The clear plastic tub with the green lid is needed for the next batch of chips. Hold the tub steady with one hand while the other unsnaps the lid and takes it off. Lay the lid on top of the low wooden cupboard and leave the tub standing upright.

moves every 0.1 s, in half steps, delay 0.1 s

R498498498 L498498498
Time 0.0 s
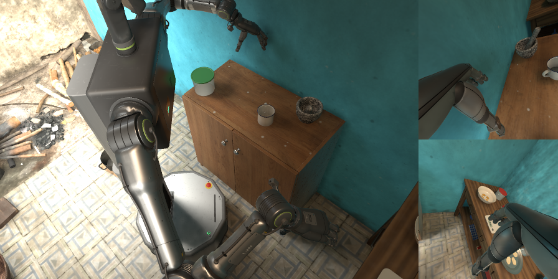C553 R550734328500600500600500500114t518487647i525624648m505625649r485625645l467623622e458718288 L528743571500600500400500500114t518513647i525376648m505376649r485375645l467377622e425690610

Rt500498500i500503499m500501500
Rt500490496i500512494m500507496r500503498l500501499
Rt498480490i500520488m500516490r500511493l499507496
Rt499475483i500525480m500522484r500518488l498514490
Rt502479483i500520483m500521483r500525481l497524479
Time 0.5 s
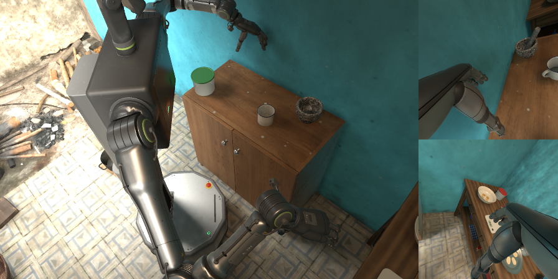C553 R550734328500600500600500500114t517473641i525638642m505635643r485632640l467625621e458718288 L528743571500600500400500500114t518513647i525376648m505376649r485375645l467377622e425690610

Rt501488488i500512487m500513488
Rt499495494m500508493r500512490
Rt499498497m500504496r500505495
Rt500499499m500502498r500502498l499505495
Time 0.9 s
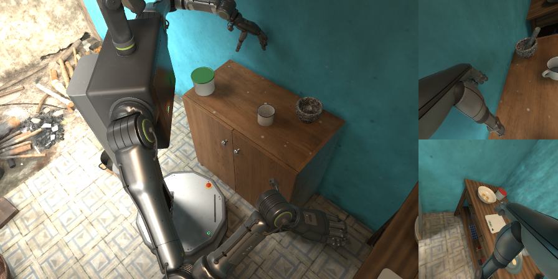C553 R550734328500600500600500500114t518457626i525654626m505653628r485653624l465643606e458718288 L528743571500600500400500500114t518513647i525376648m505376649r485375645l467377622e425690610

L489504494492498500500
Rl499505494 L478516484480496500500
Rl499503496 L461534470464492502500
L446550457447490501500
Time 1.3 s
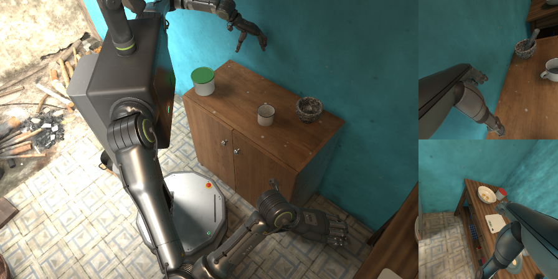C553 R550734328500600500600500500114t518456625i525654625m505655626r485655622l463649599e458718288 L526745569500600494400500499114t518513647i525376648m505375649r485375645l467377622e421688610

L435556457439484501500
L431554466436478498500
L433546482438470495500
L434540498441464492500
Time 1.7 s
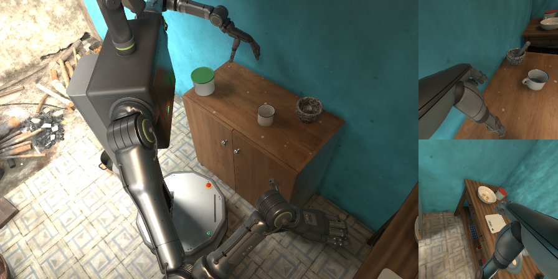C553 R550734328500600500600500500114t518456625i525654625m505655626r485655622l464648600e458718288 L517753561501593464400498492114t518513647i525376648m505375649r485375645l467377622e412688610

L435534520447458491500
L431530542452450488500
L422526564462446486500
L409522579469446482500
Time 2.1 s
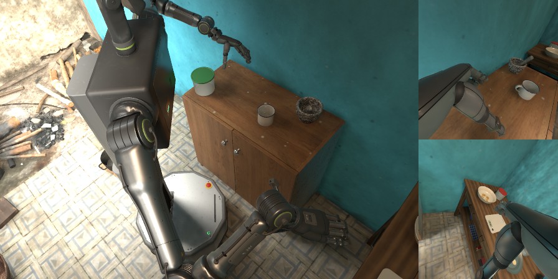C553 R550734328500600500600500500114t518456625i525654625m505655626r485655622l464648600e458718288 L506759563520575437406496466114t518513647i525376648m505375649r485375645l467377622e392684607

L397518582479454480500
L388512578487462478500
L381508565493472477500
L375506548495482477500
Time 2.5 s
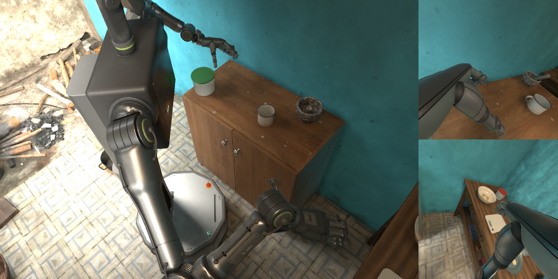C553 R550734328500600500600500500114t518456625i525654625m505655626r485655622l464648600e458718288 L490762577545563437418501442114t518513647i525376648m505375649r485375645l467377622e377677602

L371510528495492479500
L368516514494498481500
L368528504493500485500
L371540499489498488500
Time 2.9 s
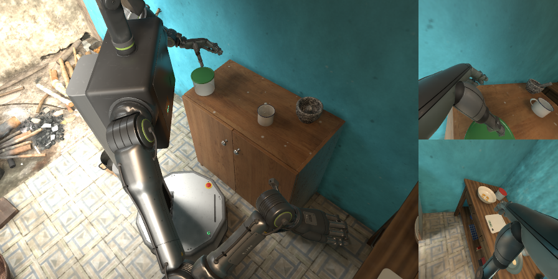C553 R550734328500600500600500500114t518456625i525654625m505655626r485655622l464648600e458718288 L469764583557555439423509437114t518513647i525376648m505375649r485375645l467377622e361677594

L373552501483490487500
L376562503477480489500
L380570506472468486500
L387574506468458484500
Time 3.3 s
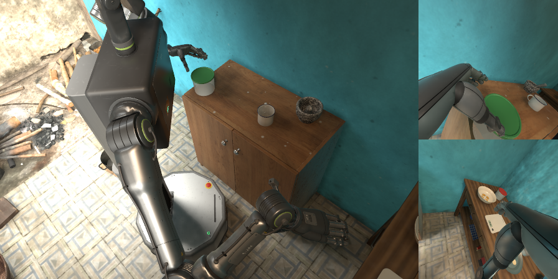C553 R550734328500600500600500500114t518456625i525654625m505655626r485655622l464648600e458718288 L450771583563546438427509432114t518513647i525376648m505375649r485375645l467377622e350685583

L403568507470458484500
L423554504477464487500
L453534502486476491500
L478518501
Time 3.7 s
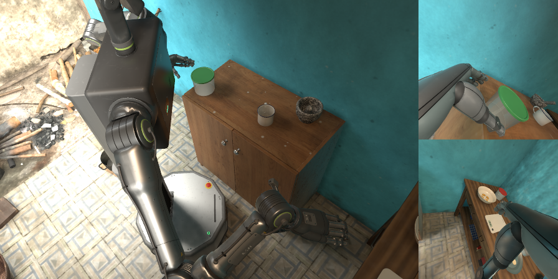C553 R550733327500600500600500500114t518456625i525654625m505655626r485655622l464648600e458718288 L434781585580529448445502416114t518513647i525376648m505375649r485375645l467377622e340700564

L492506502
hold
hold
hold
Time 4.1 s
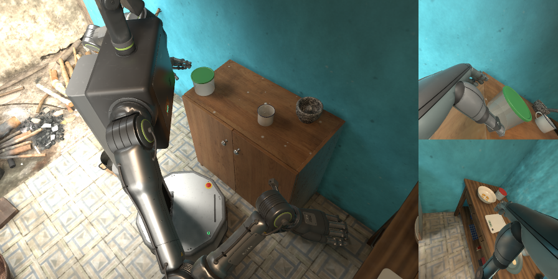C553 R550734328500600500600500500114t518456625i525654625m505655626r485655622l464648600e458718288 L431783585584526452450500413114t518513647i525376648m505375649r485375645l467377622e339703560

hold
hold
hold
L498498502
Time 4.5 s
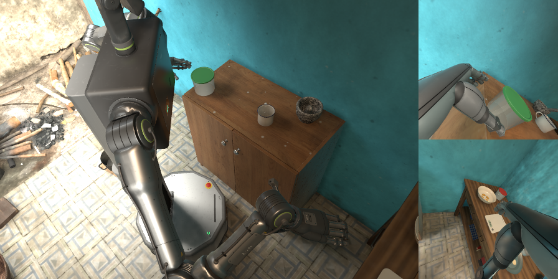C553 R550734328500600500600500500114t518456625i525654625m505655626r485655622l464648600e458718288 L431783585584526452450500413114t518513647i525376648m505375649r485375645l467377622e339703560

hold
hold
hold
hold
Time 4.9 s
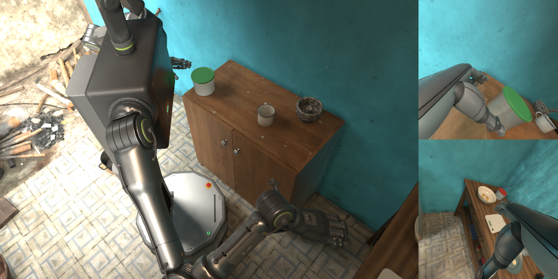C553 R550734328500600500600500500114t518456625i525654625m505655626r485655622l464648600e458718288 L431783586584526452450500413114t518513647i525376648m505375649r485375645l467377622e339703561

Lt500505498i500494497m500497498r500499500
Lt497515493i500483491m500489494r500493496l500497498
Lt501524485i500477484m500482488r500487492l500492495
Lt501523484i500474479m500475482r500479485l498482486
